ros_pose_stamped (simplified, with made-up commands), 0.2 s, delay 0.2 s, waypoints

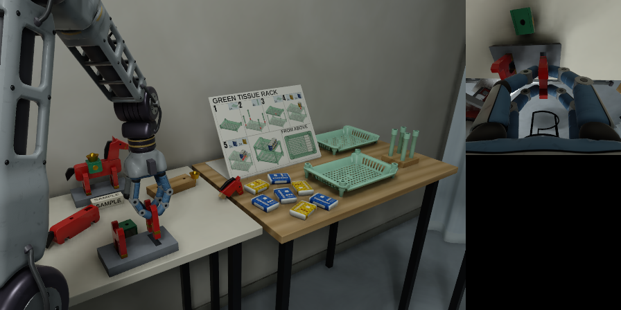R 735 12 111, -5 -5 -100, 75 -67 0, 8, tips 18 -12 146, 18 12 146, -18 12 146, -18 -12 146. Camera 62 -359 554, 90 23 -38, 24 -97 0
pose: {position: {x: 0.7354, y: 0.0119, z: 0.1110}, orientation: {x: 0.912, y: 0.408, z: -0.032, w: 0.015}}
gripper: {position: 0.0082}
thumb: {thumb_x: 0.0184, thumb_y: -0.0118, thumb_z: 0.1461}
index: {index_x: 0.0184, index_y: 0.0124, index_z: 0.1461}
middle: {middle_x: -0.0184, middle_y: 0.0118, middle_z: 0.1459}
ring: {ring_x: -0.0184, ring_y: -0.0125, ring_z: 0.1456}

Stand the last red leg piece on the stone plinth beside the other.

pose: {position: {x: 0.7356, y: 0.0117, z: 0.1032}, orientation: {x: 0.910, y: 0.414, z: -0.030, w: 0.014}}
gripper: {position: 0.0000}
thumb: {thumb_x: 0.0184, thumb_y: 0.0035, thumb_z: 0.1389}
index: {index_x: 0.0184, index_y: -0.0101, index_z: 0.1349}
middle: {middle_x: -0.0184, middle_y: -0.0101, middle_z: 0.1352}
ring: {ring_x: -0.0184, ring_y: 0.0092, ring_z: 0.1355}
